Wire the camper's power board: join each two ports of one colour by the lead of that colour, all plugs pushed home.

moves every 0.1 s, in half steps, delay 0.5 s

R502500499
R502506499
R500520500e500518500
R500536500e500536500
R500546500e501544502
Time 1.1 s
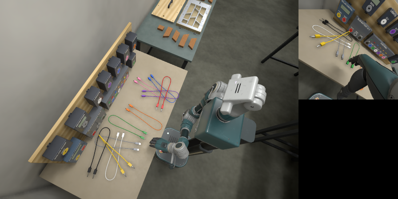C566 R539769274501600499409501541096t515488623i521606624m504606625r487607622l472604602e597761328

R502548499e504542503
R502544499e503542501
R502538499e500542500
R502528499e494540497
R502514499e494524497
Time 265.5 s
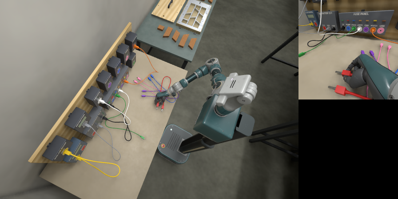C566 R544796366482578440404500529001t515536623i516560625m507544567r490540560l479540554e646733425

R460430570501548502500
R473424564501550502500
R486422555500554500500r499502499
R496424545500558500500
R509432528500560500500
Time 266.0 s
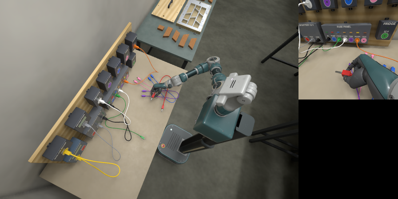C566 R532779381467578446415500553002t515535623i516560625m507544563r490541557l478541551e644731427

R522444512500562500500e446520495
R528460496500558500500e436488509
R532472483502554499500e426462518
R529482483502544499500e434466512
R521490484502530499500e452484503
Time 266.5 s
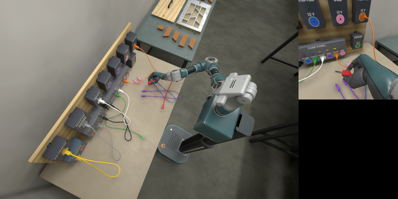C566 R525761398447577465446501584002t515535623i516560625m507545562r490543556l478542551e639733427

R517496486501520497500e466496499
R514498486499516498500e471490500
R511498483499514498500e464454511
R510496482500514500500e455410523
R512496485500516500500e448378523
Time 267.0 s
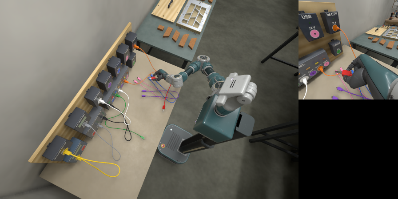C566 R531749401436577500500500600002t515535623i516560625m507545562r490543556l478542551e622730429

R516496487499520498500e440364511
R522492486499526498500e429362494
R523490487499528498500
R517494489499522498500e455424479
R512498492499514498500e470444484
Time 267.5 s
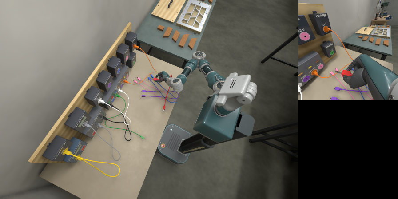C566 R535748398437577510516500599002t515535623i516560625m507545562r490543556l478542551e611720431

Re490480492
hold
hold
R499498496
hold
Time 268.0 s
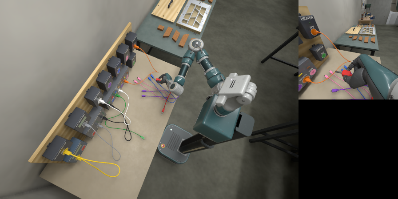C566 R540747396441577523537500593002t515535623i516560625m507545562r490543556l478542551e595691429

hold
B500502501
B501508504
B502518510
B503529517
